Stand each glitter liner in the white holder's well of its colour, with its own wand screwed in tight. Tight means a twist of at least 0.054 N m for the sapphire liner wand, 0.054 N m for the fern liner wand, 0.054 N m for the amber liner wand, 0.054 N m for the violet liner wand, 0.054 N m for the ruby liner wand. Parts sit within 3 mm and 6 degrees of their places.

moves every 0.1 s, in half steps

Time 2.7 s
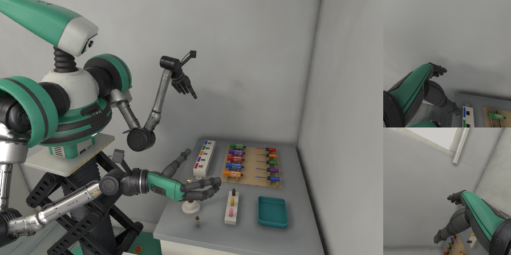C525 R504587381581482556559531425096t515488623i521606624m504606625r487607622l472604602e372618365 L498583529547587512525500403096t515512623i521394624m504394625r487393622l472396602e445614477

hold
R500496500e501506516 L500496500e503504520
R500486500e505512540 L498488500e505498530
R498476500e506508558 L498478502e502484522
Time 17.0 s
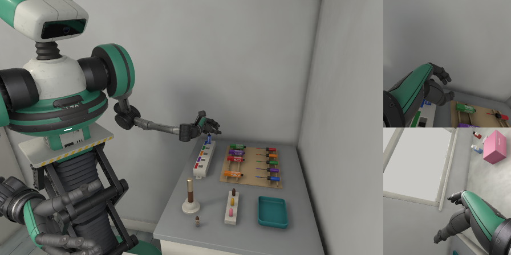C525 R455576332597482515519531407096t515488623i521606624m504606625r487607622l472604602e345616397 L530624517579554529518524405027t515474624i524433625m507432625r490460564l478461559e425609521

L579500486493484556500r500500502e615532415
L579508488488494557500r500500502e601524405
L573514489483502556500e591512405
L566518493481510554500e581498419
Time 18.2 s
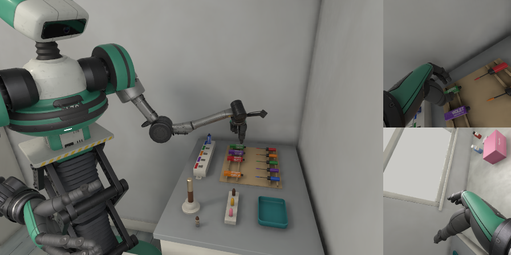C525 R455576332597482515520531407096t515488623i521606624m504606625r487607622l472604602e345616397 L556637512502600503480503402028t515475624i524432626m507432625r490460566l478461559e466607484

L504514501498510511500e510494486
L502508500499506506500
hold
hold
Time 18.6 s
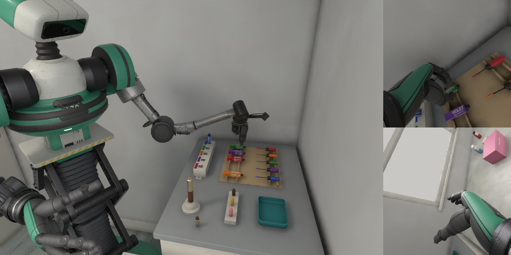C525 R455576332597482515520531407096t515488623i521606624m504606625r487607622l472604602e345616397 L556638512496600502476501403028t515475624i524432626m507432625r490460566l478461559e468606482

hold
hold
hold
L500500498
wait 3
L500512500
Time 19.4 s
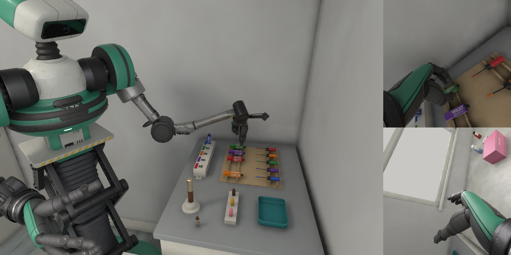C525 R455576332597482515520531407096t515488623i521606624m504606625r487607622l472604602e345616397 L556639512497600502476501403028t515475624i524432626m507432625r490460566l478461559e468606482

L498524502500498500500
L498530502
L500526500t500498500i500504500m500503500
L500520498t500496500i500506500m500505500
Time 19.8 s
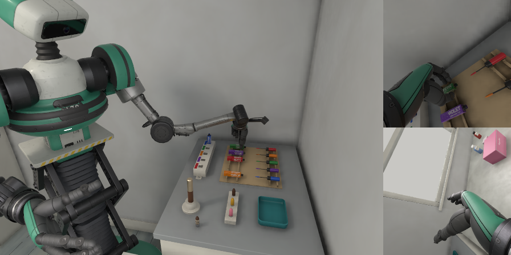C525 R455576332597482515520531407096t515488623i521606624m504606625r487607622l472604602e345616397 L556644512496600502477501403027t515474624i524433626m507432625r490460566l478461559e467607482

L500512500t500496500i500506500
L500506500t500496500i500506500m500505500
L500502500t500496500i500506500m500505500
Li500507500m500505500
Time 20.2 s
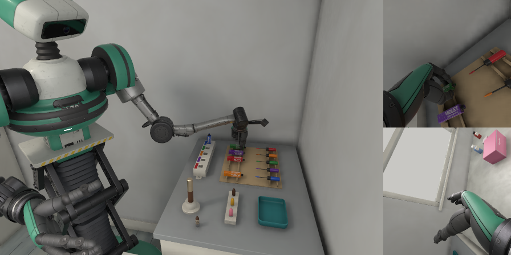C525 R455576332597482515520531407096t515488623i521606624m504606625r487607622l472604602e345616397 L556646512496600502477501403016t515470624i524440626m507438625r490460566l478461559e467607482

Lt500501500i499503499m500505500
L500494500t500496499i499503499m499502499
L500486500t501488497i498505498m499503498r500500498l501500498
L500474500t502481494i499507497m499505496r500500497
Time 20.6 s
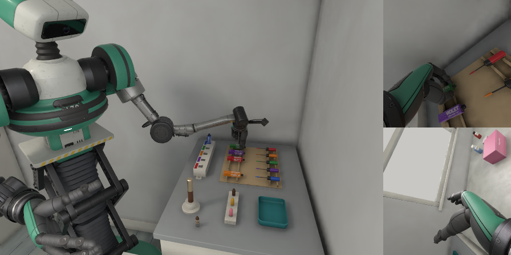C525 R455576332597482515520531407096t515488623i521606624m504606625r487607622l472604602e345616397 L556644512497600502477501403014t515470624i524442626m506441625r490460565l478461559e467607482

L498468500t502482494i498508497m500506497l501499497
L498476500t502482495i498510497m500508497r500500497
Lt502483495r500500497l501500498
Lt502484495l500500498
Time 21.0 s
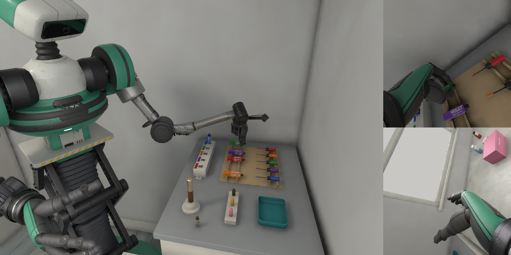C525 R455576332597482515520531407096t515488623i521606624m504606625r487607622l472604602e345616397 L556640512497600502477501403012t515468624i523442626m507440625r490460562l479460556e468606482

Lr500500497l500500498
hold
L500496500501498496500r500499497l500499498
L496490499504496487500
L489482498506494477500
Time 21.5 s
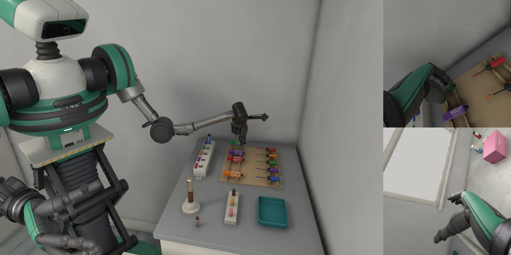C525 R455576332597482515520531407096t515488623i521606624m504606625r487607622l472604602e345616397 L556639512500600503478503402012t515468624i523442626m507441625r490459558l479459553e466607482

L483478497509494468500r500499498l500499498
L475474496511494459500
L464472494512494451500e408536508
L450472492513494445500r499498499e389536538
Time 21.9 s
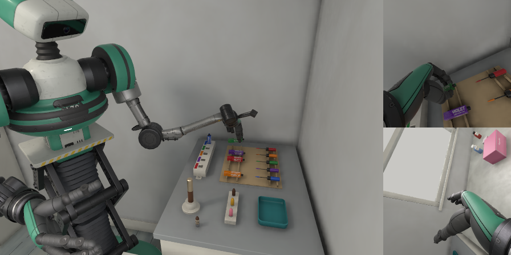C525 R455576332597482515520531407096t515488623i521606624m504606625r487607622l472604602e345616397 L552634512527596510484515402012t515468624i523442626m507441625r490458556l478459551e453613481

L438472493512496441500e377528572
L428476492508502442500e368514594
L419480492504506440500e365496599
L415486490498510441500e365476601
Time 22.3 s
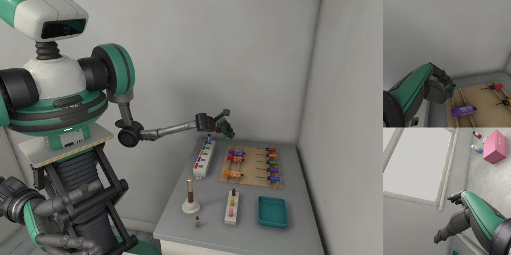C525 R455576332597482515520531407096t515488623i521606624m504606625r487607622l472604602e345616397 L540628510563576515492526404012t515468624i523442626m507441625r490457556l478458551e427617498

L415490490492514443500e370456602
L418494494486518446500e386440601
L422500495481520447500e403428598
L432506496475520452500e431426591
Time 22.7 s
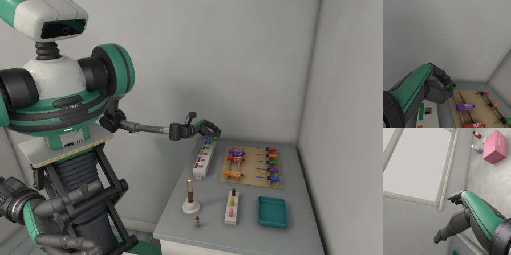C525 R455576332597482515520531407096t515488623i521606624m504606625r487607622l472604602e345616397 L524625508588547502491520403012t515468624i523442626m507441625r490457556l478458551e404606518

L444508495472520456500e461428582
L457510499473516460500e486442569
L468512502473514464500e504456556
L478512500475512472500e516470544
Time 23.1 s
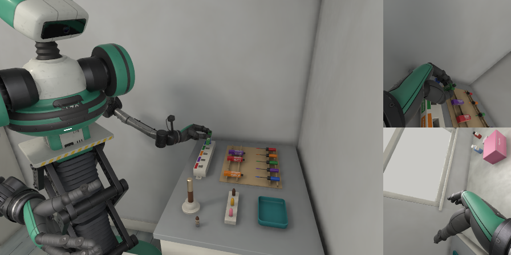C525 R455576332597482515520531407096t515488623i521606624m504606625r487607622l472604602e345616397 L515626507597519484483506402012t515468624i523442626m507441625r490457556l478458551e399594532

L486510500480510477500e525478538
L492510501482506481500e525488526
L496510501487504486500e516496511
L498506500490502492500
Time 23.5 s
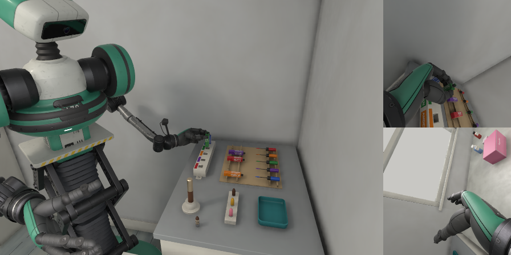C525 R455576332597482515520531407096t515488623i521606624m504606625r487607622l472604602e345616397 L513627507597503478478496403012t515468624i523442626m507441625r490457556l478458551e403591538

hold
hold
L500500500
hold
L500500500500502500500t501483495i499510496
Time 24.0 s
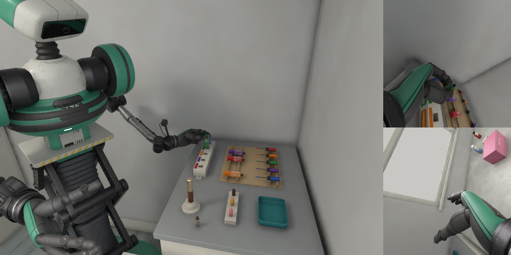C525 R455576332597482515520531407096t515488623i521606624m504606625r487607622l472604602e345616397 L513628507597501477477494403012t515468624i523442626m507441625r490457556l478458551e403591538

L502502502500506498500
L502504502500508498500
L500508502500506498500
L500512502
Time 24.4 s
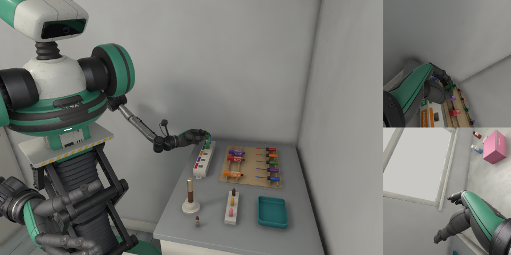C525 R455576332597482515520531407096t515488623i521606624m504606625r487607622l472604602e345616397 L513628507596500473473494404012t514469624i524443626m507441625r490457556l478458551e404590539

L500518500
L500518500
L498524500
L500528500
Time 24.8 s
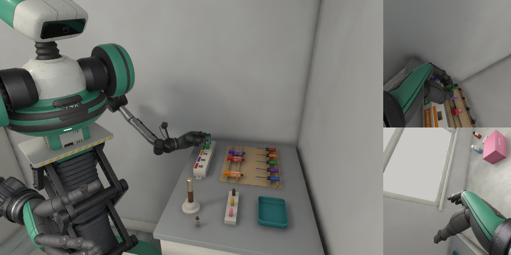C525 R455576332597482515520531407096t515488623i521606624m504606625r487607622l472604602e345616397 L513632507596499473473495404012t515469625i525443625m507440625r490457556l478458551e405591538

L500526500
L500522500
L498516500
hold
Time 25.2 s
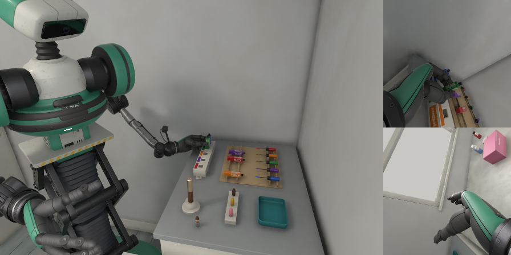C525 R455576332597482515520531407096t515488623i521606624m504606625r487607622l472604602e345616397 L513636507596499473473494404012t515469625i524443625m507441625r490457556l478458551e406593537

hold
hold
Lt501491498i499504499m500504499
L500500500500498500500t500499500i500501500m500501500
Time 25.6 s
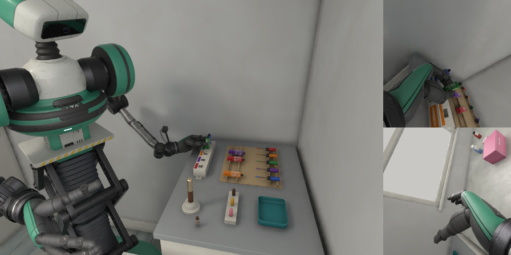C525 R455576332597482515520531407096t515488623i521606624m504606625r487607622l472604602e345616397 L513636507596500473473494404013t515470625i525443626m507441626r490457556l478458551e406593537

Lt500501500i500499500m500499500
L500498500500500500500t500501500i500498500m500498500
L500488500505500507500t500501500i500497500m500497500
L500476498509496515500t500502500i500497500m500497500
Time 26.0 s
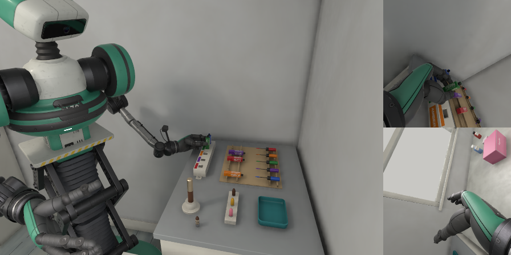C525 R455576332597482515520531407096t515488623i521606624m504606625r487607622l472604602e345616397 L513635507597503474474496403017t515472625i525440626m507438626r490457556l478458551e405593537

L500466498514492524500t500504500i500493500m500495500r500502504l500501503e485484507
L501460496517490529500t500502500i499494500r500501504
L508458488519488537500t500499500r500502507l501502506
L514460475520486545500r500500504
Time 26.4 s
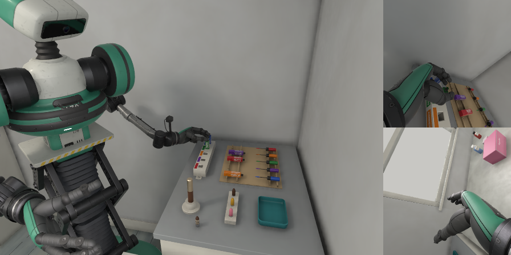C525 R455576332597482515520531407096t515488623i521606624m504606625r487607622l472604602e345616397 L514628506595528483482502402024t515473625i524434626m507434626r490459561l478460555e402591537

L527464457521486549500t500501500i500497500m499498500r500500504l500500503e540548471
L538472439519486551500r500500502l500500502e575574452
L549484420516488554500r500500502l500500502e607590427
L557492409514490556500e626590397
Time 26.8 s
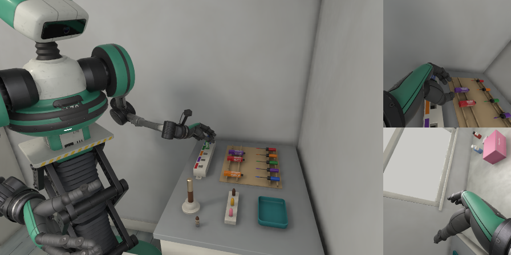C525 R455576332597482515520531407096t515488623i521606624m504606625r487607622l472604602e345617397 L521625493579561497490509401028t515475625i524432626m506432626r490459564l478461558e415604528

L564500400512492557500r500500501e628580362
L567506395508496559500t500500499r500501501l501500501e630556349
L567514395504500560500e627526356
L564516404502502557500r500501501e611502359
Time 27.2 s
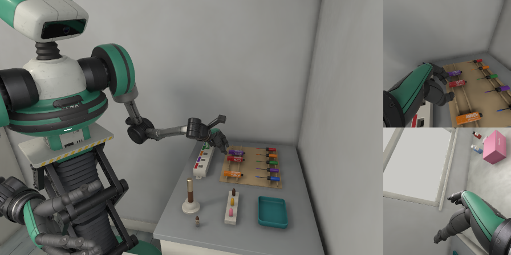C525 R455576332597482514519531407096t515488623i521606624m504606625r487607622l472604602e345616397 L533629473548588504488510401028t515475624i524431626m506432626r490460566l479461560e441616500

L556522415499504555500e592486376
L548524427499506551500
L537522447497508543500
L528522463498508537500
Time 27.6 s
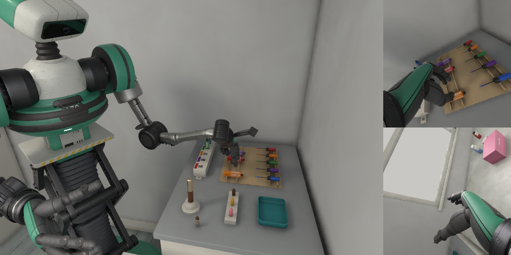C525 R455576332597482514519531407096t515488623i521606624m504606625r487607622l472604602e345616397 L540634459516599502482505402028t515475624i524431626m506432626r490460566l479461560e458611478

L520520476499508531500e536476459
L513518483499508527500e524480465
L508516490497506519500e514486473
L505514495500504512500e507490481
